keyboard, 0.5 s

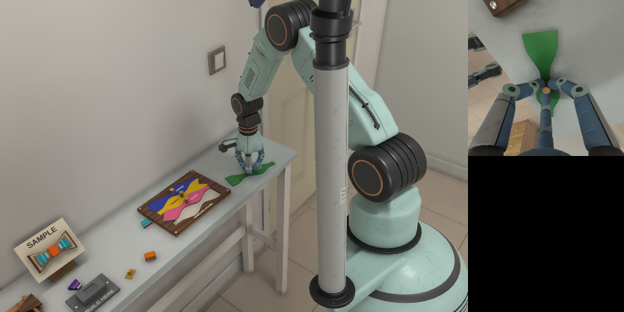R 7 905 1138, 0 100 0, 8 0 100, 10, tips 0 -12 147, 11 6 147, -13 7 146. Base. Camera 927, -3 60 80, 100 5 0

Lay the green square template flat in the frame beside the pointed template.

> a1 r32 s3 q4 x10 thumb 0 10 -6 index -13 -7 -9 middle 14 -8 -8
